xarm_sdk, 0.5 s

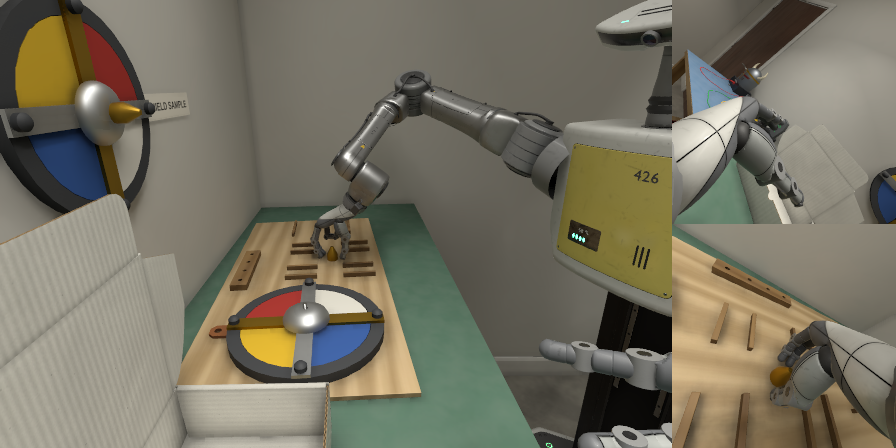R 503 -462 26, 0 -1 -100, 76 -66 0, 45, tips 14 20 134, 25 81 135, 7 81 135, -11 44 71. L 538 296 250, 81 -59 2, -58 -81 -9, 104, tips 9 10 133, 25 -112 135, 6 -113 135, -11 -113 131. Base. Camera 747 447 452, -26 -90 -34, -96 29 -4
right.set_servo_cartesian([503.4, -462.1, 26.3, 179.7, 0.4, 49.0])
right.set_gripper_position(366)
right.move_thumb(13.6, 20.2, 134.0)
right.move_index(25.4, 81.2, 135.4)
right.move_middle(7.1, 80.9, 135.2)
right.move_ring(-10.6, 43.5, 70.8)
left.set_servo_cartesian([537.9, 296.1, 249.6, -75.7, -84.6, -140.2])
left.set_gripper_position(850)
left.move_thumb(8.8, 9.9, 133.1)
left.move_index(24.9, -112.5, 134.8)
left.move_middle(6.5, -112.5, 135.3)
left.move_ring(-11.4, -113.2, 131.3)
base.move(0.0, 0.0, 0.0)

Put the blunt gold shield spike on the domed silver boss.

right.set_servo_cartesian([503.5, -462.4, 26.3, 179.6, 0.4, 49.0])
right.set_gripper_position(223)
right.move_thumb(15.3, 30.2, 134.0)
right.move_index(25.4, 71.0, 135.4)
right.move_middle(7.1, 70.6, 135.2)
right.move_ring(-10.6, 43.4, 70.3)
left.set_servo_cartesian([537.8, 296.3, 249.6, -74.8, -84.6, -141.1])
